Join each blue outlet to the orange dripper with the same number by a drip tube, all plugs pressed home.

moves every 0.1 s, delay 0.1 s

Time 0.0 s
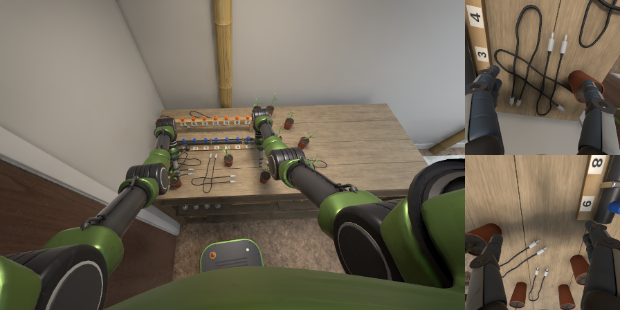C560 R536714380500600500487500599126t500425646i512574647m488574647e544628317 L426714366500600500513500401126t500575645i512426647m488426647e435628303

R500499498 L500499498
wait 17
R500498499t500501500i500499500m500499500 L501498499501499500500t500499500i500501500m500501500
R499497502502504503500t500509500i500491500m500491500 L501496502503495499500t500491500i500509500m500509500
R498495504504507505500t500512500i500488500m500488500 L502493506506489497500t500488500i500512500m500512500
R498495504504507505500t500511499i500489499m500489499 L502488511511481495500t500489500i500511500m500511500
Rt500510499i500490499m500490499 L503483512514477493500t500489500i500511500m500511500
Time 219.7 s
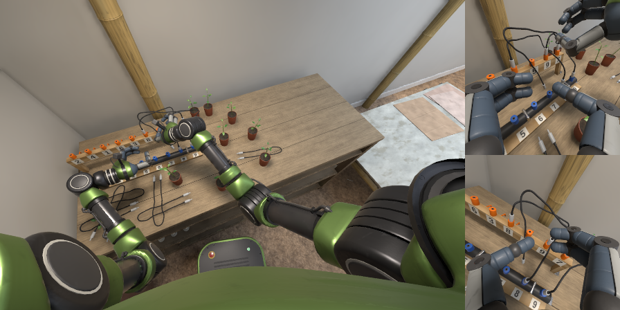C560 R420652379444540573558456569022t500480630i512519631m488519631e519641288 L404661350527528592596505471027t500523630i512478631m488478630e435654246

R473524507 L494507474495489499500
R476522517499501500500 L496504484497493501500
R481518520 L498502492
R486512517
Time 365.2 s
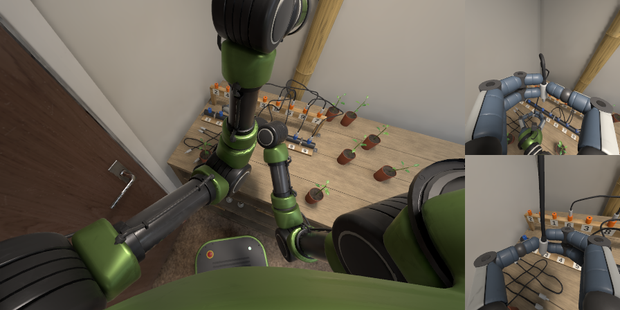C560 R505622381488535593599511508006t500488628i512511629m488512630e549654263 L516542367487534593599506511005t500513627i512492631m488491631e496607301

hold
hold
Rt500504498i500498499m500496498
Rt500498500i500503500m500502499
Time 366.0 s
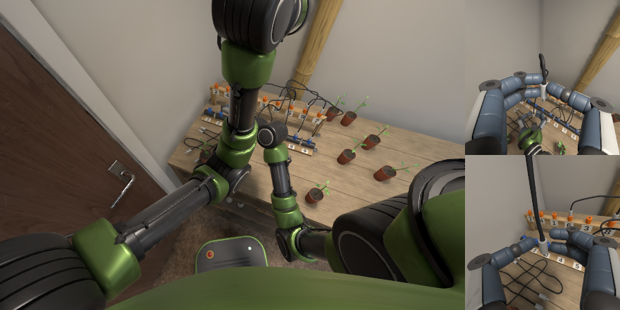C560 R505622381488535593599511508022t500480629i512519630m488519630e549654263 L516542367487534593599506511005t500513627i512492631m488491631e496607301

hold
hold
hold
hold
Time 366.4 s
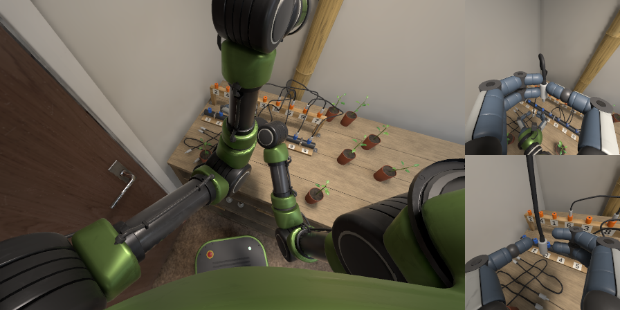C560 R505622381488535593599511508027t500477629i512522630m488521630e549654263 L516542367487534593599506511005t500513627i512492631m488491631e496607301

hold
hold
R499501498500500501500
R499503498500499502500
R499503498
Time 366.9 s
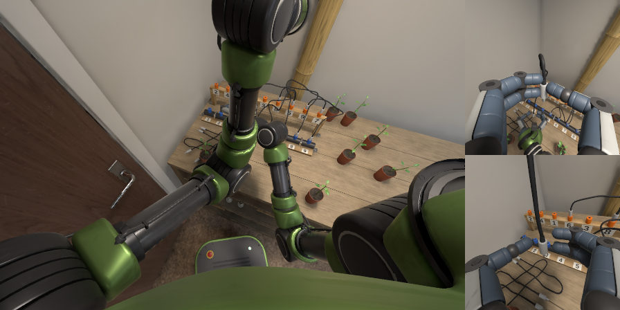C560 R505622381488535593599511508027t500477629i512522630m488521630e549654263 L516542367487534593599506511005t500513627i512492631m488491631e496607301

hold
hold
hold
hold
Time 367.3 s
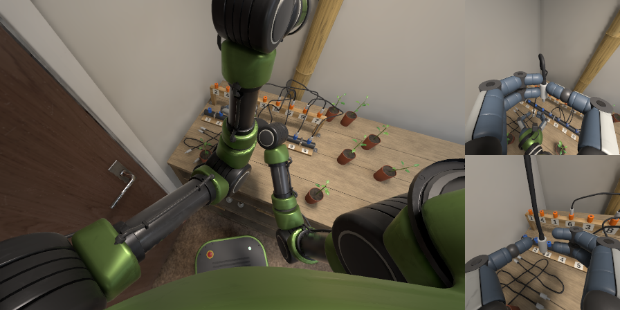C560 R505623381487535593599512509027t500477629i512522630m488521630e549655262 L516542367487534593599506511005t500513627i512492631m488491631e496607301

R499499498t500504500i500496500m500496500
R499499497501500499500t500505500i500495500m500495500
Rt500505500i500495500
Rt500505500i500495500m500495500
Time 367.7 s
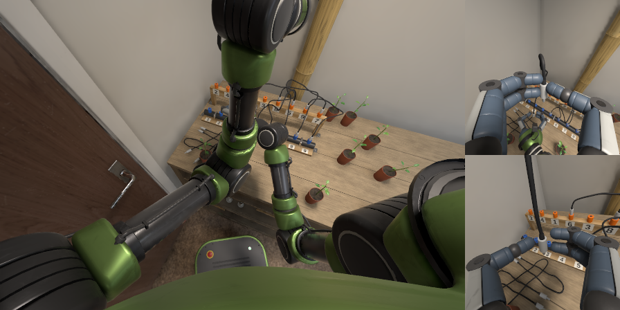C560 R505623381487534593599512509020t500481629i512518630m488518630e549655261 L516542367487534593599506511005t500513627i512492631m488491631e496607301

Rt500505500i500495500m500495500
Rt500505500i500495500m500495500
Rt500505500i500495500m500495500
Rt500501499i500499499m500499499
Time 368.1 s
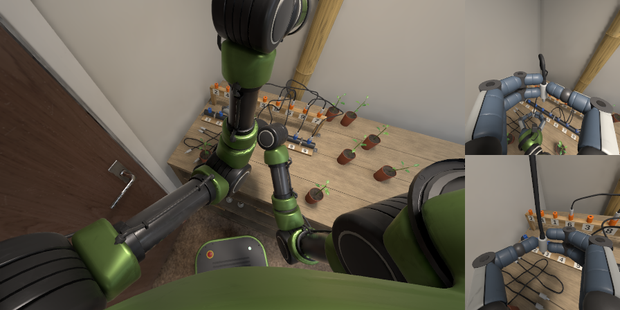C560 R505623381487534593599512509010t500486629i512513631m488513631e549655261 L516542367487534593599506511005t500513627i512492631m488491631e496607301

Rt500503497i500498498m500498498
Rt500506495i500496497m500496497
hold
Rt500505498
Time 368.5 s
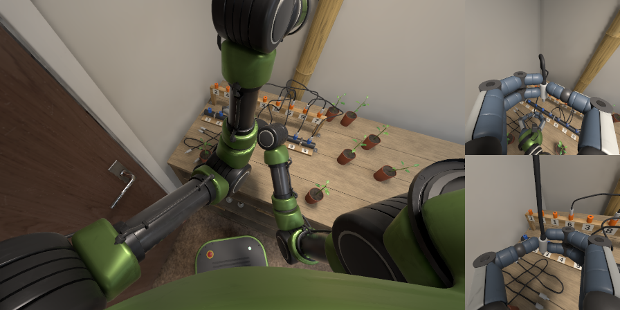C560 R505623381487534593599512509007t500488628i512512630m488512630e549655261 L516542367487534593599506511005t500513627i512492631m488491631e496607301

hold
R501499499500501500500t500505498i500495498m500495498 L498500500
R509495499501503502500t500506497i500494497m500494497 L494505507501501499500
R520490500503507505500 L488512516501502498500
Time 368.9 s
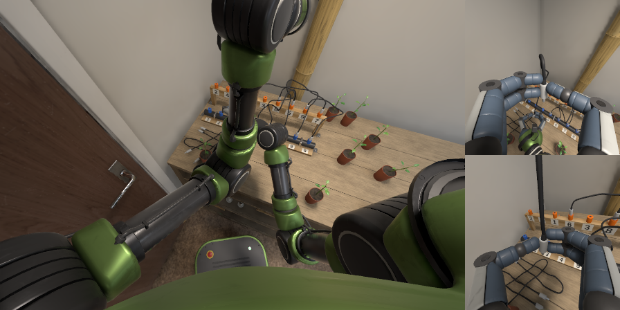C560 R505623381488534593599512509006t500488628i512512630m488512630e549655261 L516542367488534593599506511005t500513627i512492631m488491631e496607301

R534483501505511508500m500494497 L479523529502503495500t500495498
R545476503506515511500t500506497 L473532539503505493500
R551468506506517512500 L469541545504506489500
R553463509505517513500 L469547548505506487500
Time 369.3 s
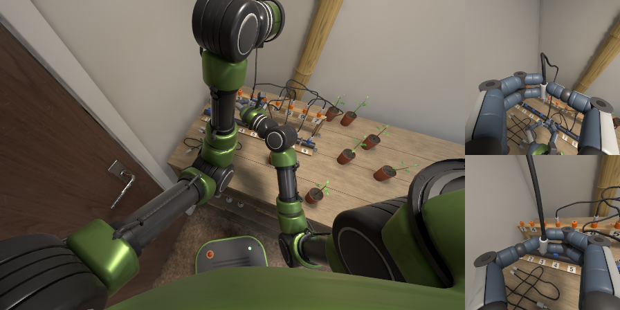C560 R518617382497528596597522496006t500489628i512512630m488512630e551655258 L510551379494532594600500507005t500513628i512492631m488491631e485614303

R549459514502516513500 L474553548505504484500
R543456520498515512500 L480556547506503483500
R535453527494514511500 L489560544507501484500t500494497m500507496
R530452531491513510500 L497563542508499487500t500493497i500506496m500508496
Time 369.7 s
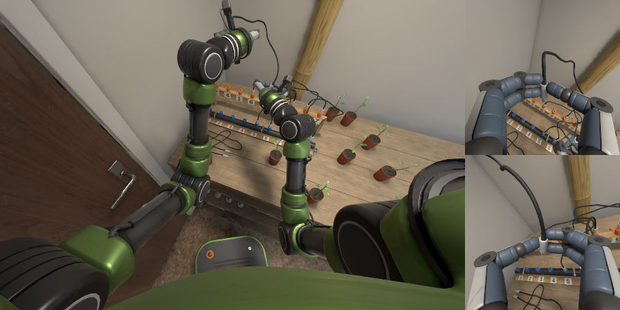C560 R536603388511528595591536479006t500489628i512512630m488512630e551654266 L502570396504527596598481501005t500513628i512492631m488491631e467628299

R526452532489512508500 L505566537508497491500t500493496i500507496
R525453531488512506500 L512567533508497495500
R523456530489511502500 L520567528507498500500
R521461531491509497500 L527565525507500506500
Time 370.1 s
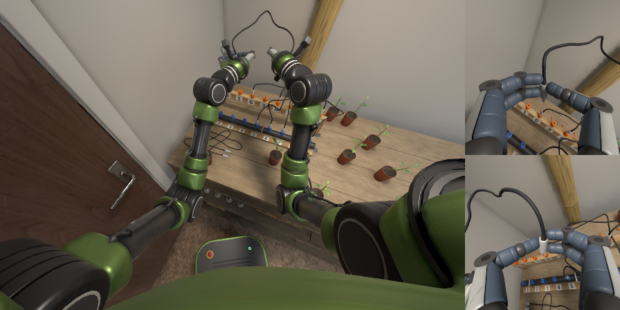C560 R546587399522542588582541461006t500489628i512512630m488512630e550645293 L504593410504518598596470502004t500513627i512492631m488491631e461638289

R519473536495504488500 L536561523507504512500
R516485542499499480500 L544555522506508517500
R512500544503495474500 L550544518506512519500
R508510543506492472500 L552534514507515519500
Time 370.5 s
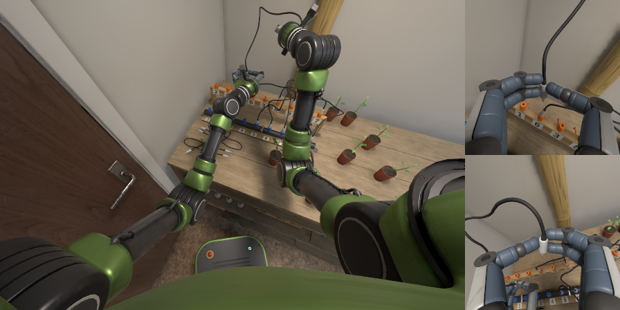C560 R553578413532543585586525455006t500489628i512512630m488512630e551633312 L517615419507511599599485495004t500513627i512492631m488491631e464638287

R505517537507491474500 L549524508507516516500
R502519529508491478500 L542519505507515512500
R500518521507492483500 L533517501506513508500
R499516514506494487500 L525518499505510506500
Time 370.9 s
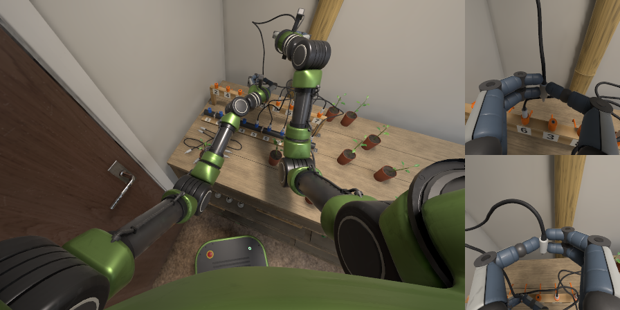C560 R555584426534526591594500465006t500489628i512512630m488512630e552633312 L535624422523505597597505477004t500513627i512492631m488491631e468633293

R498510508504496492500 L515524498503507504500
R498506503502498495500 L507531498
R499502501501499498500 L501531499
L499525499
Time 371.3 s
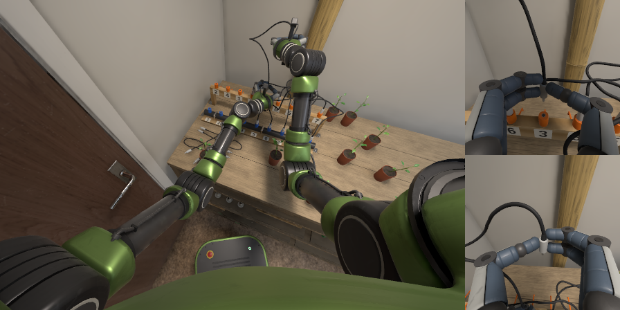C560 R555588429532519593595492469006t500489628i512512630m488512630e553635309 L541634422530503595595510469004t500513627i512492631m488491631e470630295

L498514499
L499506498
Rt500506498i500494497m500493497
hold
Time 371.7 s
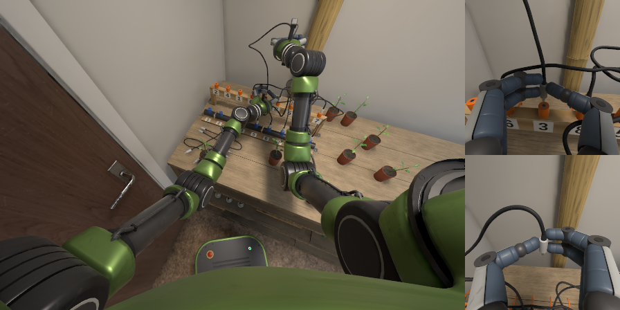C560 R555588430531518593595492470006t500489628i512511630m488512630e553635309 L540639422530503595595510469004t500513627i512492631m488491631e470630296

hold
L499501499
L499504499499500499500
L499506499
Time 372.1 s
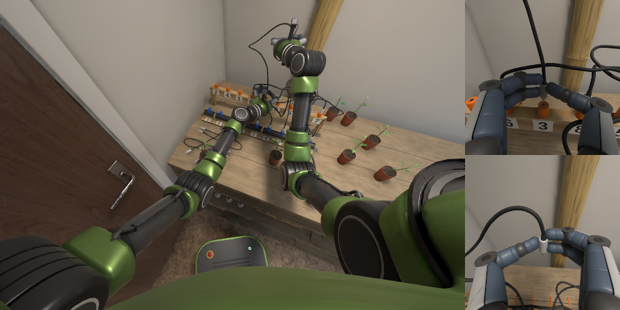C560 R555588430531518593595492470006t500488628i512511630m488512630e553635309 L541640422530503595595510469004t500513627i512492631m488491631e470630296

L499506498
L499505498
L499505498
hold
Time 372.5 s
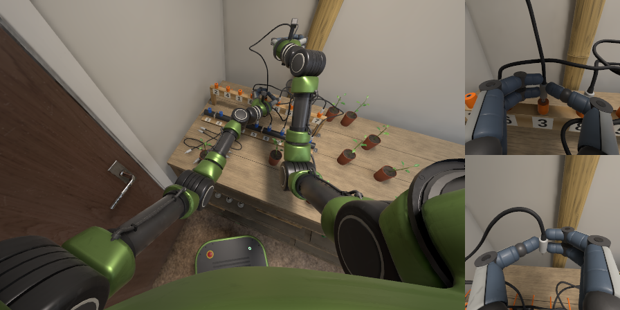C560 R555588430531518593595492470006t500488628i512511630m488512630e553635309 L541642422530504595595509469004t500513627i512492631m488491631e470630296

hold
hold
hold
R499499499 L499500499
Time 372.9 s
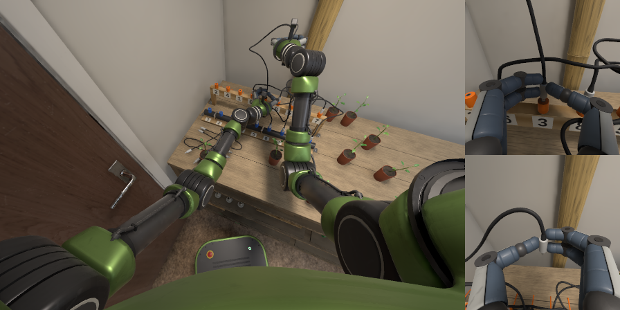C560 R555588430531518593595492470006t500488628i512511630m488512630e553635309 L541642422530504595595509469004t500513627i512492631m488491631e470629296

L499498498
L499495498
L499493498
L499490499t500496498i500505497m500506496
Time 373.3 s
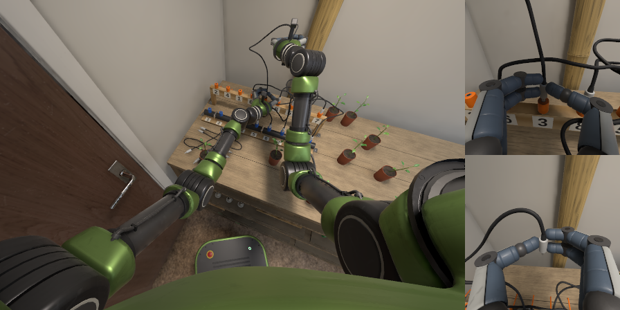C560 R555588430531518593595492470006t500488629i512511630m488512630e553635309 L541642422530504595595509469004t500513627i512492631m488491631e470630296

L499491498
L499493498
Lt500495498
hold
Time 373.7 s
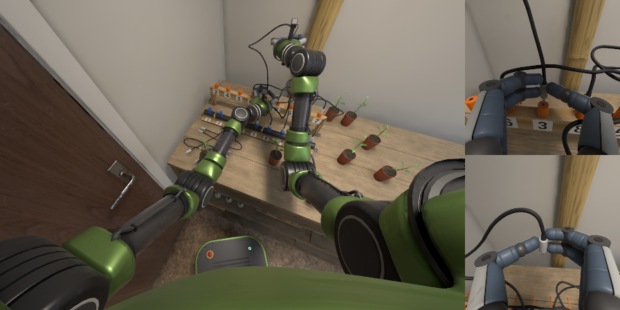C560 R555588430531518593595492470006t500488629i512511630m488512630e553635309 L541639422530504595595509469005t500513627i512492631m488491631e470630296

hold
L499500499
L499502500
L499504500
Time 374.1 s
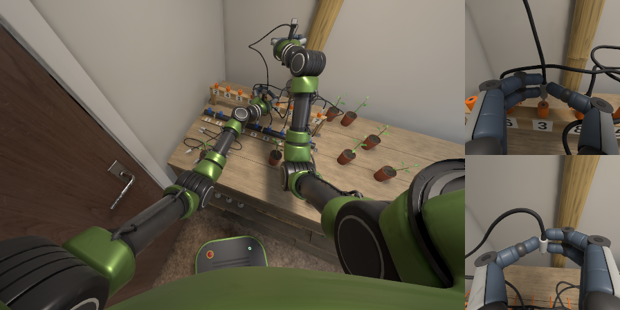C560 R555588430531518593595492470006t500488629i512511630m488512630e553635309 L541640422530504595595509469005t500514628i512492631m488491631e470630296

Rm500493496 L499505499
L499505498
L499505498500500501500
hold
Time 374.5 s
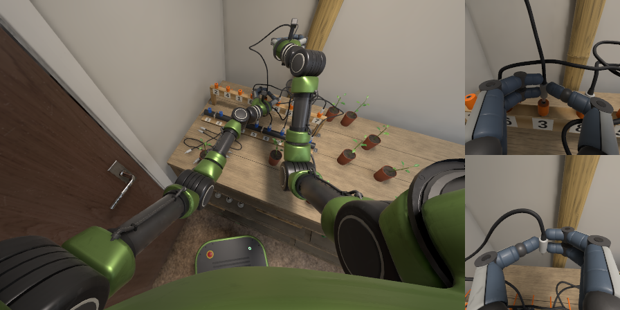C560 R555588430531518593595492470006t500488629i512511630m488512630e553635309 L541641422530504595595509469005t500514628i512492631m488491631e470629296

Lt500494498
L499503498499500500500t500493497i500506497m500507496
Lt500492496i500507496m500508496
hold
hold
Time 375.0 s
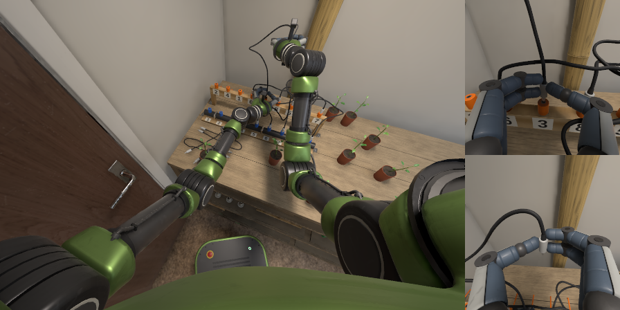C560 R555588430531518593595492470006t500488629i512511630m488512630e553635309 L541641423530504595595509469004t500513628i512492631m488491631e470629297

hold
L499501499
L499499499
L498496499
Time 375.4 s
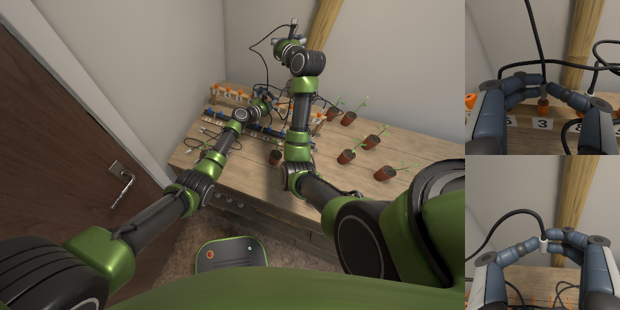C560 R555588430531518593595492470006t500488629i512511630m488512630e553635309 L541641423530505595595509469004t500513628i512492631m488492631e470629297

L498493498
L499491498
L499491498
hold
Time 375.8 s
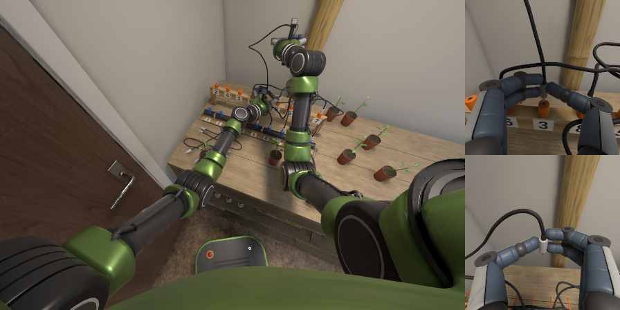C560 R555588430531518593595492470006t500488629i512511630m488512630e553635309 L540640422530505595595509469004t500513628i512492631m488492631e470629296

L499496498t500494497i500506497m500507496
hold
hold
hold
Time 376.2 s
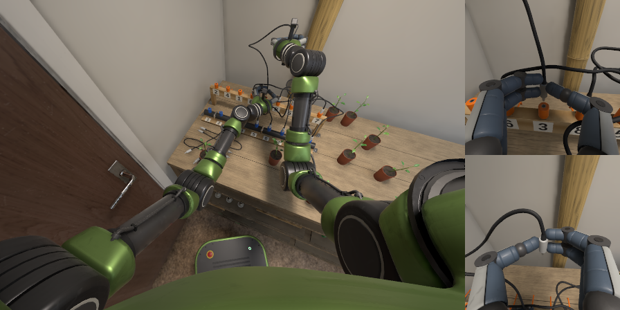C560 R555588430531518593595492470006t500488629i512511630m488512630e553635309 L541639422530505595595509469004t500513628i512492631m488492631e470630296

hold
L498501497
L497503497
L497504497
L498503498
L499503498
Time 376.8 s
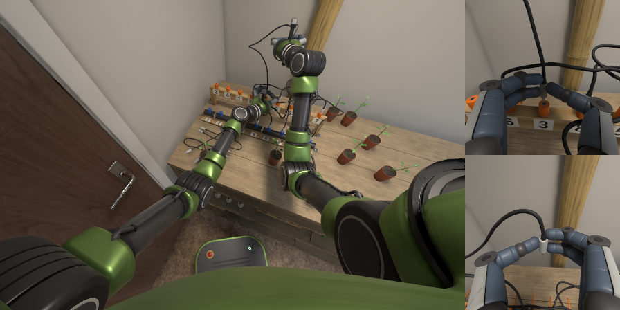C560 R555588430531518593595492470006t500488629i512511630m488512630e553635309 L540640422530505595595509469004t500513628i512492631m488492631e470630295

L499504498
L499505498
L499505498499500500500
hold
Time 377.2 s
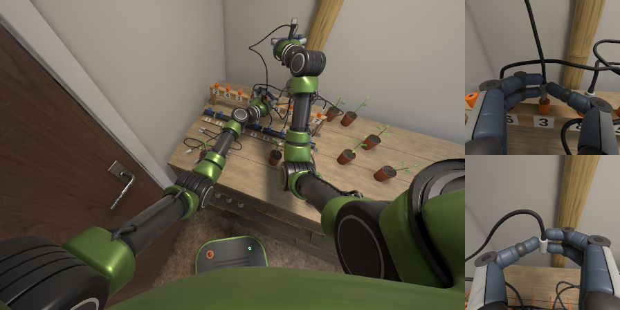C560 R555588430531518593595492470006t500488629i512511630m488512630e553635309 L540642422530505595595509469004t500513628i512492631m488492631e470630295

L499502499t500496499i500504498m500505498
L499502499t500498500i500503498m500503498
hold
hold
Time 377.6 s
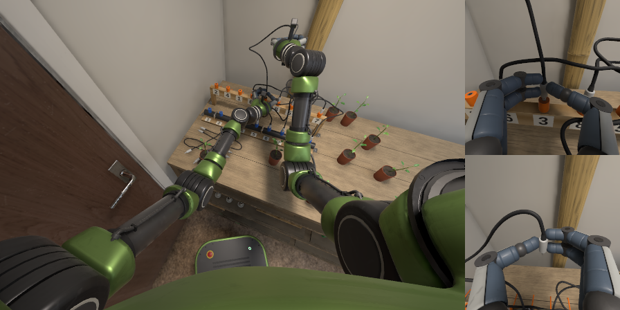C560 R555588430531518593595492470006t500488629i512511630m488512630e553635309 L540642422530506595595509469005t500514629i512492631m488492631e470630296

Lm500504498
hold
hold
hold
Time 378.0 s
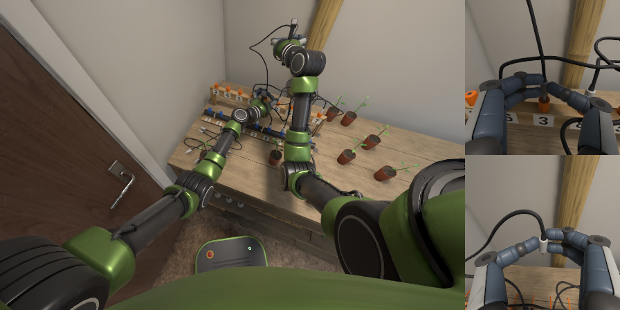C560 R555588430531518593595492470006t500488629i512511630m488512630e553635309 L540642422530506595595509469005t500514629i512493630m488492631e470630296

Ri500495498m500492495 L499498498t500496498i500503498m500504498
L499496498
L499494498t500495497i500504498m500505497
L499491499t500496498i500503499m500504498
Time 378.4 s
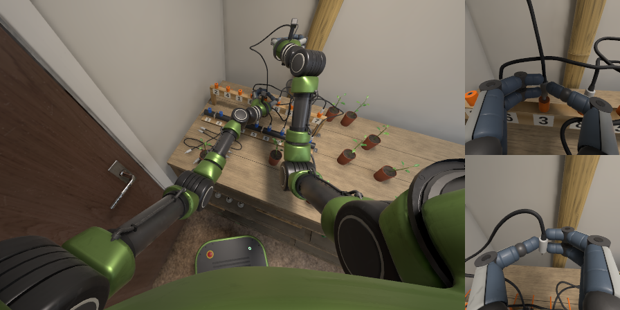C560 R555588430531518593595492470006t500488629i512511630m488511629e553635309 L540642422530506595595509469004t500513629i512493630m488492631e470630296

L499491499
L499491499
Lt500500502i500495501m500495501
L499496498i500495501
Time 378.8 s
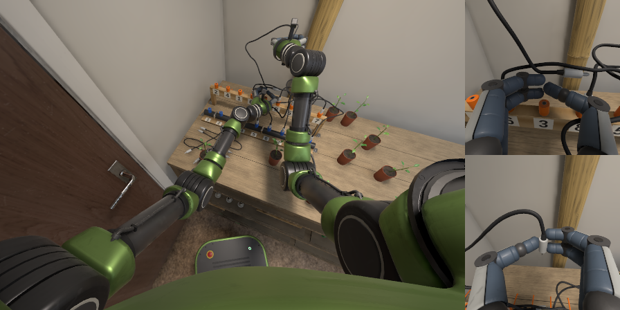C560 R555588430531518593595492470006t500488629i512511630m488511629e553635309 L540639422530506595595509469000t500510627i512495629m488495629e470630295

Lt500501502
hold
hold
hold
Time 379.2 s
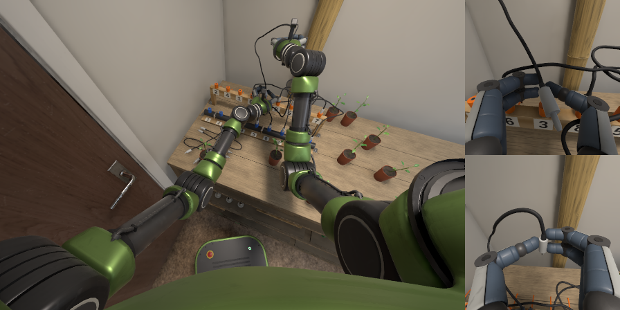C560 R555588430531518593595492470006t500488629i512511630m488511629e553635309 L540639422530506595595509469003t500511629i512490630m488490631e470630295

hold
hold
hold
hold
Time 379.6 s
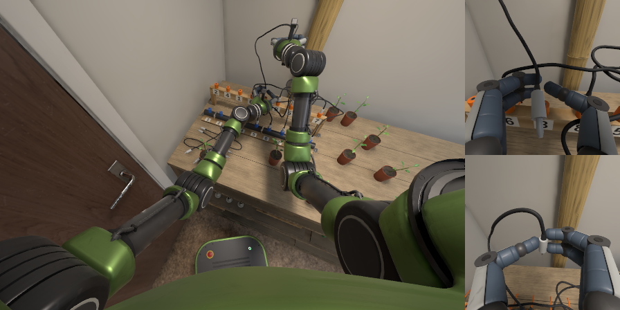C560 R555588430531518593595492470006t500488629i512511630m488511629e553635309 L540639422530506595595509469004t500511629i512490630m488490631e470630295

hold
hold
R499498498t500507496i500493497 Lt500509500i500491500m500492500
R499496498 Lt500512500i500488500m500488500
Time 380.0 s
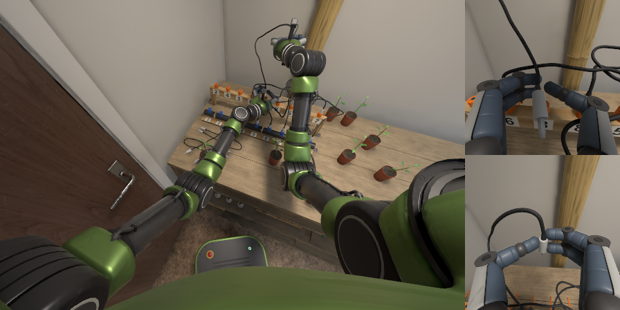C560 R555588430531518593595492470006t500488629i512511630m488511629e553635309 L540639422530506595595509469004t500511629i512490630m488490631e470630295

R499493499t500509494i500492496m500493497 Lm500490500
R499490499
R499486499 L498498496
R499483499 L497498493501501499500
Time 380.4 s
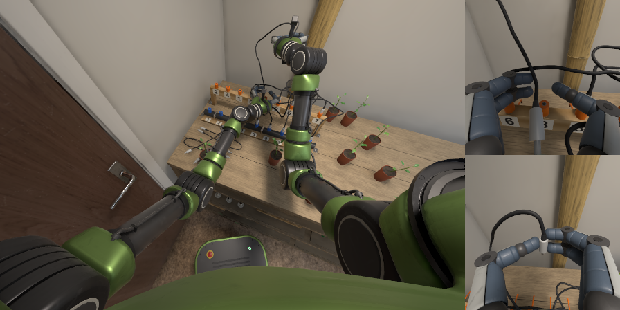C560 R555586430531518593595492470005t500489628i512511630m488512630e553635310 L540639422530506595595509469026t500522629i512479630m488479631e470630295

R498479499 L496497487
R497475499 L495496483
R495470500499499501500 L492494478500501500500
R492464502498499501500 L489491476
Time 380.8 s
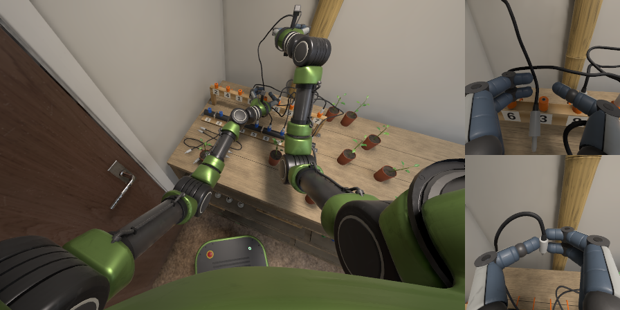C560 R554579430531518593595492470005t500489628i512511630m488512630e553632314 L539638418531505595595508468027t500523629i512478631m488479631e468633292

R486460503496498502500 L484488476499502499500
R479458505494498502500 L479485477
R472456506492497503500 L472484478498502499500
R465455508489497504500 L467484480497502499500
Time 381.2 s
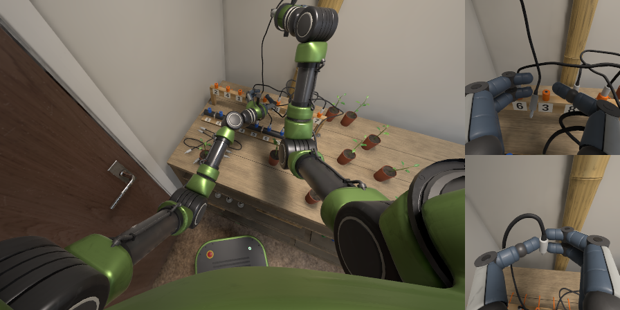C560 R549565432529524593596493472005t500489628i512511630m488512630e551622323 L533635410533506594594507467027t500523629i512478631m488479631e464639285

R458454509486497505500 L460485483496501499500
R452454510483497506500 L457486486496501499500
R448454506481496506500 L454488491496501500500
R446454501480497505500 L454489496496501500500
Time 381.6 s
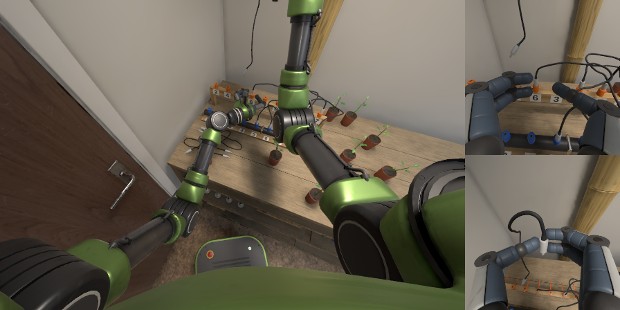C560 R535550436523542588597495477005t500489628i512511630m488512630e545602336 L520630404535510593593505465027t500523629i512478630m488479631e458644279

R447456494481497504500 L456491501496501500500
R449459489481498503500 L459491505496502499500
R454465486483499503500 L463493507497502499500
R459470485484499502500 L466495508497501499500
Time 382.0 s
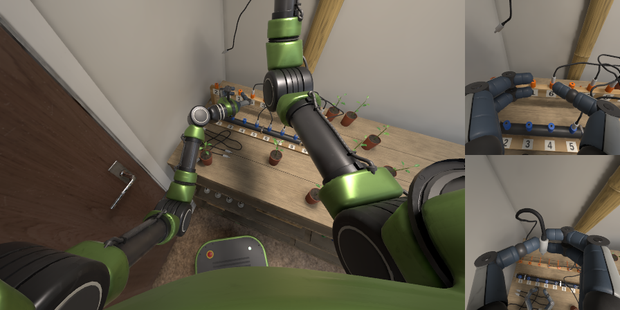C560 R517536434518563576598494481005t500489628i512511630m488512630e535575343 L505627405537515592593503463027t500523629i512478630m488479631e452645279

R464475485485499501500 L468498507498501499500
R470478486487499501500 L471498506498501499500
R480486489491500501500 L480499503
hold
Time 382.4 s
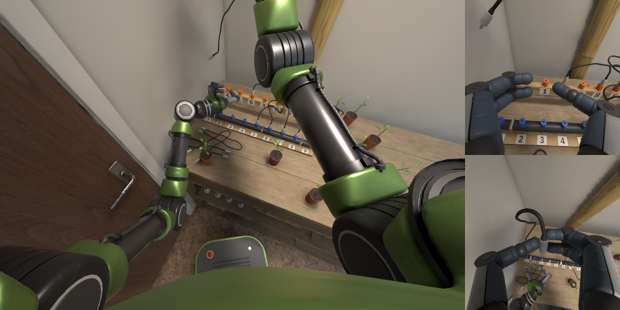C560 R504527429517575563598493483005t500489628i512511630m488512630e527555342 L494626408538517591592500461027t500523629i512478631m488479631e448644282

R498498497499500500500
hold
hold
L500499499
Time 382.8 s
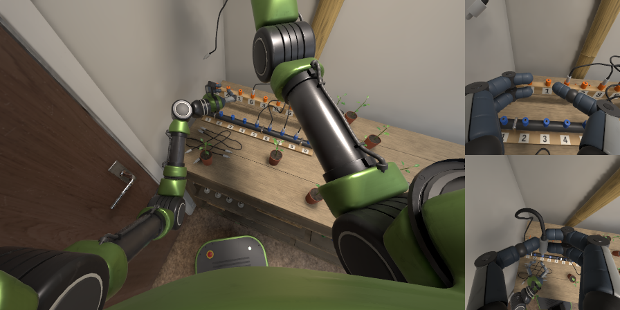C560 R503527429517577562598492483005t500489628i512511630m488512630e525551341 L492626408538517591592500461027t500523629i512478630m488479631e447644282

hold
hold
R501500498
hold
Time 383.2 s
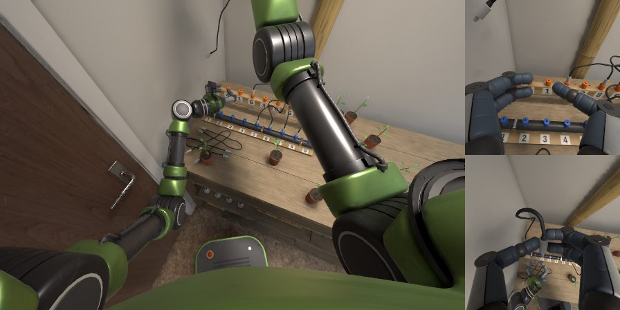C560 R503527429517577562598492483005t500489628i512511630m488512630e526551341 L492626408538517591592500461027t500523629i512478631m488479631e447644282

hold
hold
hold
hold
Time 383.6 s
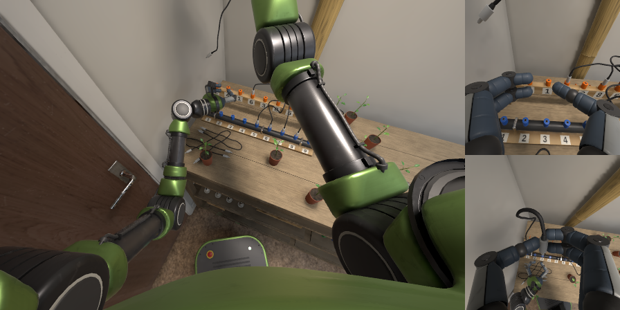C560 R503527429517577562598492483005t500489628i512511630m488512630e526552341 L492626408538517591592500461027t500523629i512478631m488479631e447644282

hold
hold
hold
hold
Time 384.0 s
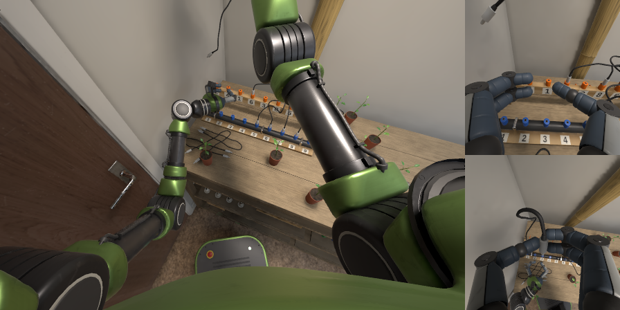C560 R503527429517577562598492483005t500489628i512511630m488512630e526552341 L492626408538517591592500461027t500523629i512478631m488479631e447644282

hold
hold
hold
hold
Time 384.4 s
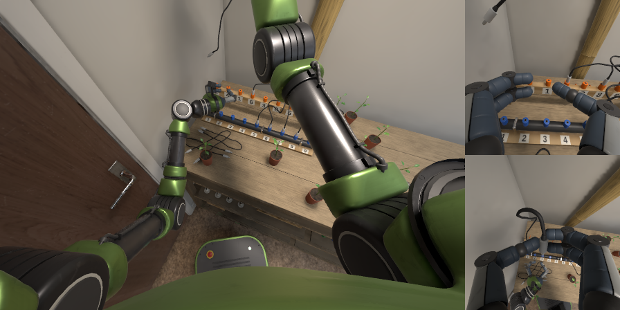C560 R503527429517577562598492483005t500489628i512511630m488512630e526552341 L492626408538517591592500461027t500523629i512478631m488479631e447644282

hold
hold
hold
hold
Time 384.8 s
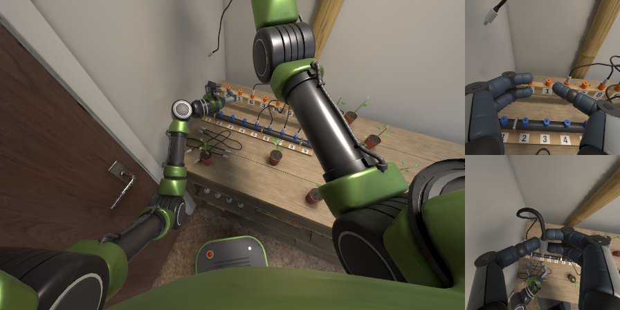C560 R503527429517577562598492483005t500489628i512511630m488512630e526552341 L492626408538517591592500461027t500523629i512478631m488479631e447644282

hold
hold
hold
hold
